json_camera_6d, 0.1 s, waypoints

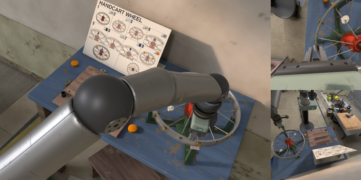R 187 141 876, -9 65 75, 28 -71 65, 24. Camera 916, 9 -66 -75
{"arm": {"position": [0.187, 0.141, 0.876], "rotation": [-0.957, -0.263, 0.120, 0.276, -0.711, 0.647], "gripper": 0.024}}

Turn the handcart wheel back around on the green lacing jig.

{"arm": {"position": [0.187, 0.146, 0.881], "rotation": [-0.954, -0.271, 0.128, 0.287, -0.707, 0.646], "gripper": 0.024}}
